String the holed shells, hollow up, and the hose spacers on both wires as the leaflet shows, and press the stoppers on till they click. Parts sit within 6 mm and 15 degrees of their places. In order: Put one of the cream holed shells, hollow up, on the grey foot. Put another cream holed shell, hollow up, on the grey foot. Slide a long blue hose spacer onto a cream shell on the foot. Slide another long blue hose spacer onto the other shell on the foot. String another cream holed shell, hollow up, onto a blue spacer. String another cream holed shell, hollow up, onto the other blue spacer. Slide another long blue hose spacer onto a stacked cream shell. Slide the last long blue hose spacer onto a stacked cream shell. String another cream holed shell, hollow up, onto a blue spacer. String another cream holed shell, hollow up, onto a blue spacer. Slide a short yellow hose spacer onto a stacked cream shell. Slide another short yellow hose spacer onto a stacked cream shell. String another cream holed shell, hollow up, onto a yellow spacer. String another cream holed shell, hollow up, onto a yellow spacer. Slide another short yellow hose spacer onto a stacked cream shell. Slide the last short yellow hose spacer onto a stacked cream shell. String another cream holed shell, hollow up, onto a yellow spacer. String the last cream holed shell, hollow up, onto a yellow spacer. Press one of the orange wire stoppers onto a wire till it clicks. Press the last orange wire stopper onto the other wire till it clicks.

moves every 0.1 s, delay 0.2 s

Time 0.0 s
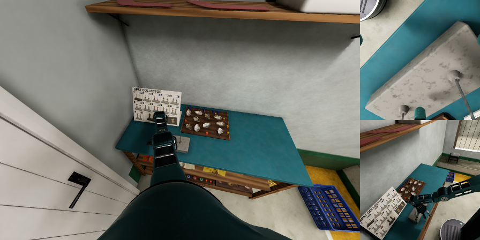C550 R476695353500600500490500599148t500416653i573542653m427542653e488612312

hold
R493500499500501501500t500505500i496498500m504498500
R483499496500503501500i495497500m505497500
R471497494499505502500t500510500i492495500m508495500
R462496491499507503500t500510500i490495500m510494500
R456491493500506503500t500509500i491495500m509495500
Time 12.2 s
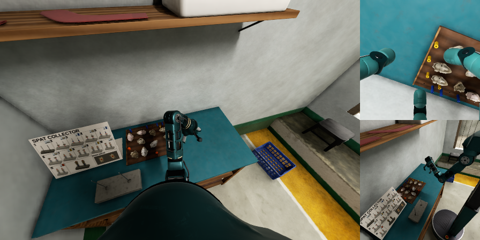C550 R514655351503597523401506488066t500457652i536521652m465520652e501639283

R447520495494489501500t500504501i498499501m502499501
R447519496494489501500t500502500i497498500m503498500
R447519496494489500500t500497502i505503502m495503502
R447519496493489500500t500498501m496502501
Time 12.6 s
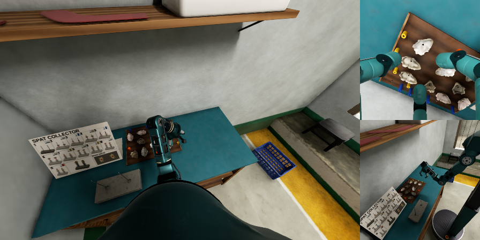C550 R491664349499599516404504471052t500464652i529517651m471517651e493641280

R448519496493489500500
R447518496494489499500
R447517495496490499500
R447517495498490500500
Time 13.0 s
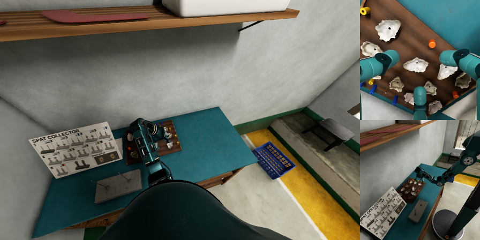C550 R468672346498600506410501456059t500462653i532519653m468519653e485638281

R447517495499491500500
R447516495500491501500
R449515496500492501500
R454513496500493501500
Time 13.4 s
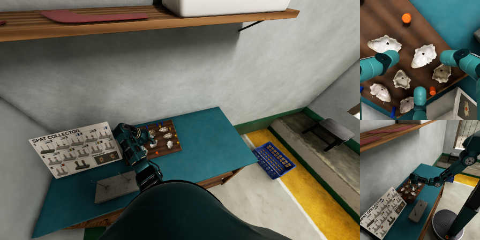C550 R448679344500600502417501445059t500462653i532519653m467519653e474634282

R459511496500494501500
R467508496500495501500
R475505497501497501500
R486502499501498501500
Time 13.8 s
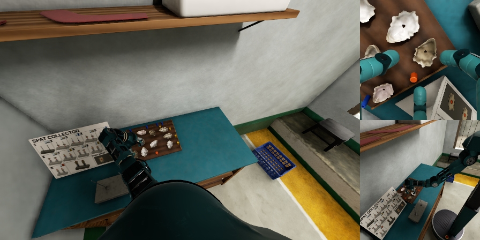C550 R426685342499600502424500435059t500462653i532519653m467519653e463626284

hold
R500500500
hold
hold
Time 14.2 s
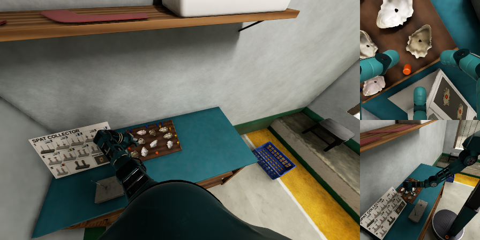C550 R421686341498600503425500433059t500462653i532519653m467519653e458623284

R500505500e500505501
R500513500e500513501
R501519500e500519501
R500519501e500520500
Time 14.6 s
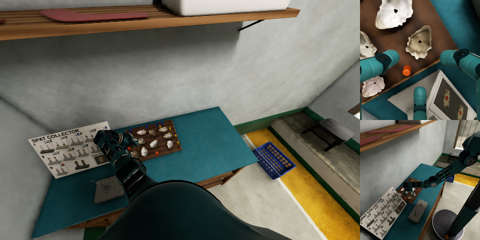C550 R421687341498600503425500433059t500462653i532519653m467519653e458622284

R500515501e500516501
R500507500e500509500
hold
hold
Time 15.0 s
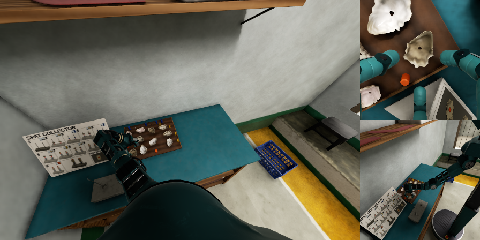C550 R421686341498600503425500433059t500462653i532519653m467519653e458622284

R501513500498498499500
R501526500497495497500t500502500i499499500m501499500
R501526500
R499520500
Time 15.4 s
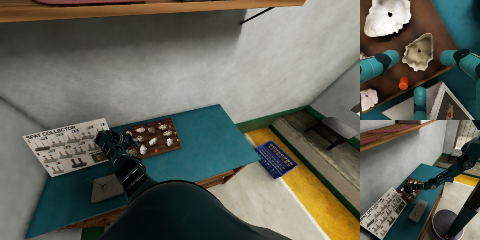C550 R421690342499600501427500432059t500462653i532519653m467519653e457622285

R500513500
R500508500
hold
hold
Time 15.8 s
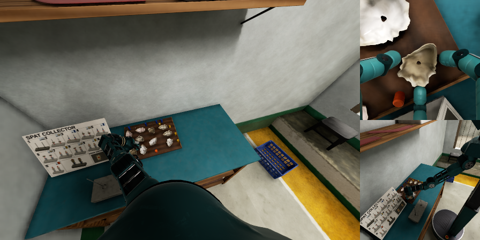C550 R421698341501600500428500430056t500464653i531518653m468518653e455617287

hold
Rt500504500i497498500m503498500
Rt500506500i495497500m505497500
Rt500506500
Rt500506500i495497500m505497500
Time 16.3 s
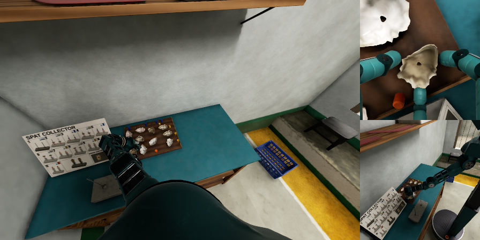C550 R421699341500600500428500430056t500464653i531518653m468518653e454617288

Rt500503500i495497500m505497500
R500497500t500503499i497498499m503498499
R500493500t500506497i494496497m507496497
R500487500t500509497i492495496m509495496
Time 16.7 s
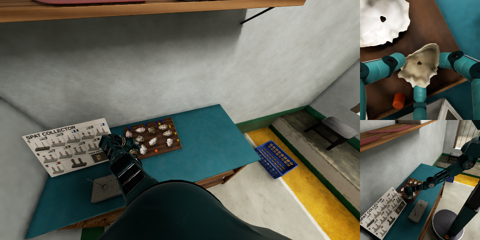C550 R421699341500600500428500430044t500470653i526515653m473516653e454617288

R500481500t500508497m508495497
R501477500i494496498
R500477500499500500500
R500486500
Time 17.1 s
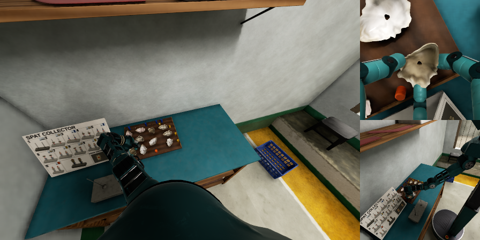C550 R421693341500600500428500430042t500470653i524514652m474515652e456620286

R500495500
hold
R500500500
R500498499500499500500
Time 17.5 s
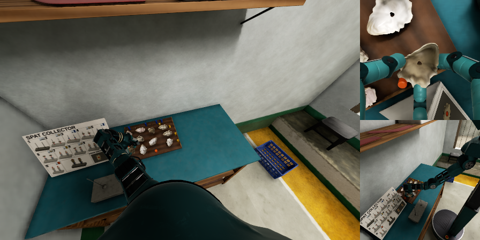C550 R421687341500600499428500430042t500471652i525514652m474515652e457621285

R498488495501493501500
R497478489501487501500i494496498m506495498
R497473484501484501500i494495498m506495498
R497473482501482501500i494495498m506495498
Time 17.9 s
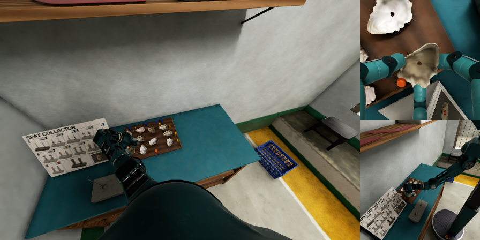C550 R421685340500600500431500427042t500471652i525514652m474515652e458623284

R497474482501482501500i494495498m506494498
R496474482501482501500i495495498m506494498
R495475481501482501500i495495498m506494498
R495476481501482501500i495495498m506494497
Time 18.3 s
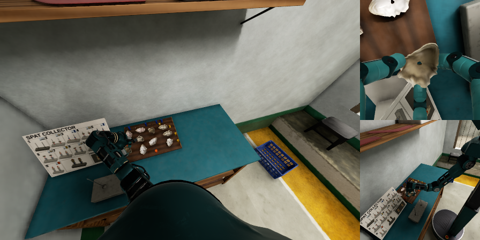C550 R419673334498600502452500412042t500471652i525514652m474515652e462630277

R495476480501482501500i495495498m506494497
R496477480501483501500i495495498m506494497
R496477480501483501500i495495498m506494498
R495478480501482501500i495495498m506494498
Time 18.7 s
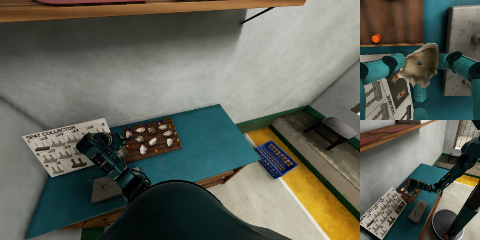C550 R418664326496600503474502403042t500471652i525514652m474515652e464634272

R495480480501482501500i495495498m506494498
R495481479501482501500i495495498m506494498
R495481478501482501500i495495498m506494498
R495482478501482500500i495495498m506494498
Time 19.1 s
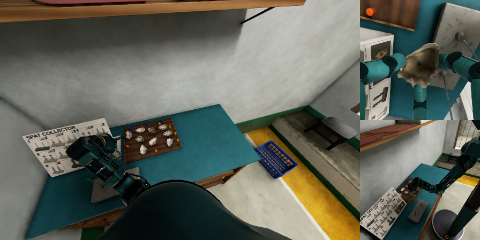C550 R415653316493600504504504400042t500471652i525514652m474515652e465635268

R495485478501483500500i495495498m506493497
R495487477501483501500i495495498m506493497
R495490478501483501500i495495498m506493497
R495494480501486501500i495495498m505494498
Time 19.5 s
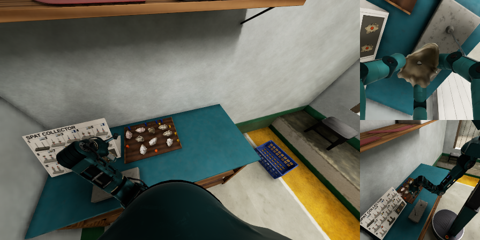C550 R413645307492600504530506405042t500471652i525514652m474515652e464636265

R497497488500492501500i496495498m505494498
Ri496495498m505493498
Ri496495498m505493498
Ri496495498m505493498
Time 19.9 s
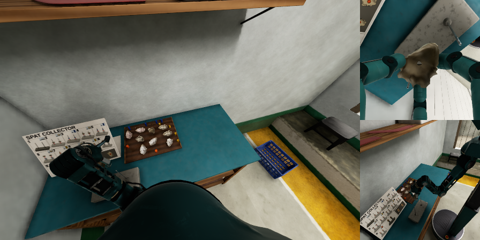C550 R411642299489599504548508413042t500471652i525514652m474515652e464637263

Ri496495498m505493498
Ri496495498m505493498
Ri496495498m505493497
Ri496495498m505493497
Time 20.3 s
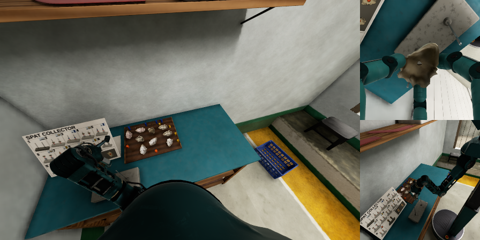C550 R411642299489599503548508413042t500471652i525514652m474515652e464637263

Ri496495498m505493497
R501500500500499500500i496494498m505493498
R509502497500498499500i496494498m505493498
R519505495501497498500i496494498m505493498
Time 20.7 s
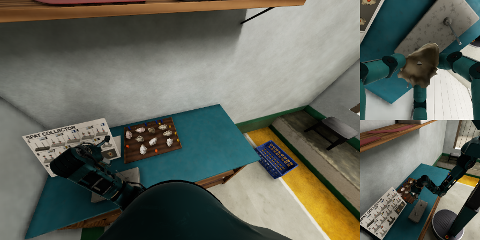C550 R411642299489599503548508413042t500471652i525514652m474515652e464637263

R525507494502496498500i496494498m505493498
R526508493501496498500i496494499m505493498
R524506494501497498500i496494499m505493498
R519504496501497498500i496494498m505493498
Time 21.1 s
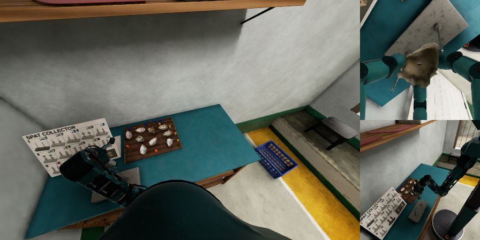C550 R419645297491600504553508415042t500471652i525514652m474515652e469640261

R511502498i496494498m505493498
Ri496494498m505493498
Ri497494498m505493498
Ri497494498m505493498
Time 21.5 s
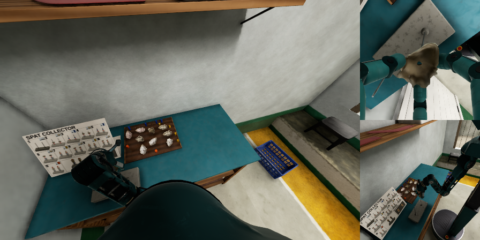C550 R426646295493600505556508417042t500471652i525514652m474515652e475643259

R500500499i497494498m504493498
R500503499i497494498m504493498
R500506499i497494498m504493498
R500507500i497494498m504493498
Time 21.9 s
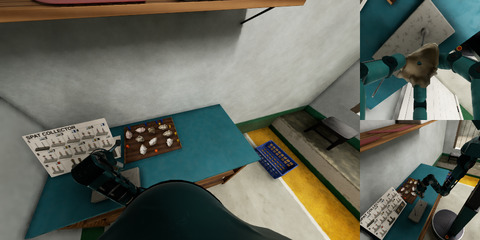C550 R426646295493600505556508417042t500471652i525514652m474515652e475643259

R500507500i497494498m504493498
R500507500i497494498m504493498
R500505500i497494499m504493498
R500503500i497494499m504493498
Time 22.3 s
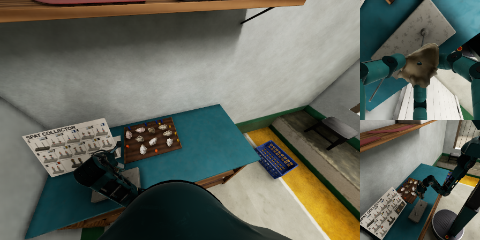C550 R426649295493600505555508417042t500471652i525514652m474515652e477644258

Ri497494499m504493498
Ri497494498m504493498
Ri497494498m504493498
R501501500i497494498m504493498
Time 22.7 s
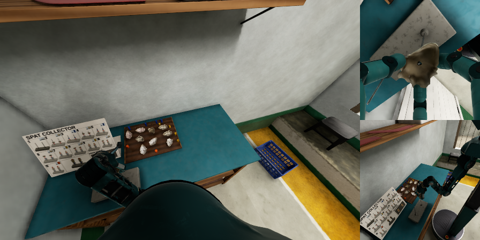C550 R426651295493600505556508417042t500471652i525514652m474515652e478644257

R501513500i497494498m504493498
R500527500i497494498m504493498
R500534500i497494498m504493498
R500535499i497494499m504493498
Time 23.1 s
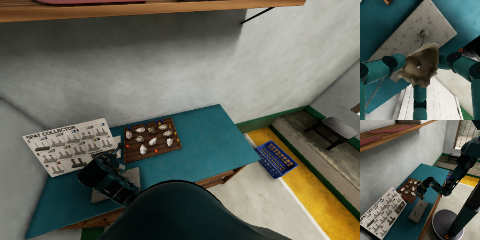C550 R426653295493600505556508417042t500471652i525514652m474515652e479645256

R500535499i497494499m504493498
R500534500t500506498i497495498m504495498
R501524500t500502499i499498499m501498499
R501511500t500499500i501500500m499500500
